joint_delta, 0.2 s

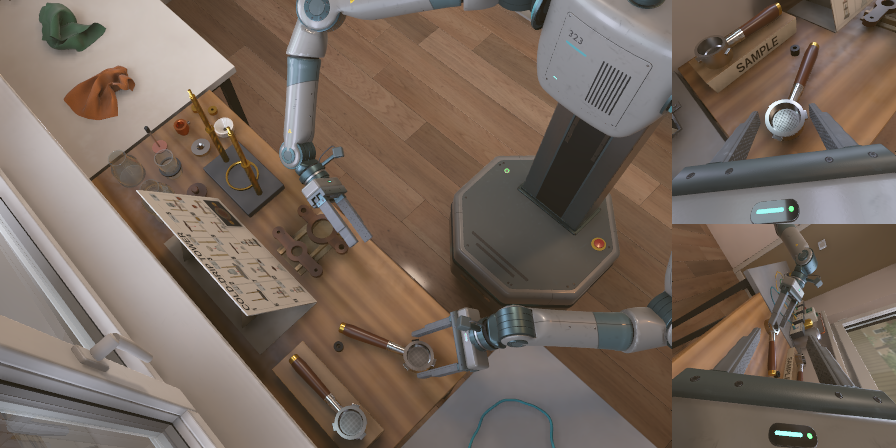R joints 82 47 -125 81 22 50 168, 635 -164 894, 12 97 -22, 56 12 82, 81. L joints 33 31 -45 99 -142 55 7, 705 115 786, 58 -42 -70, -61 -79 -2, 86. Torso joints 722. Base. Camera 933 271 2148, -20 -36 -91, -74 66 -10

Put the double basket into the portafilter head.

R500500500501500500500500 L501501501502500501500500 B500500500
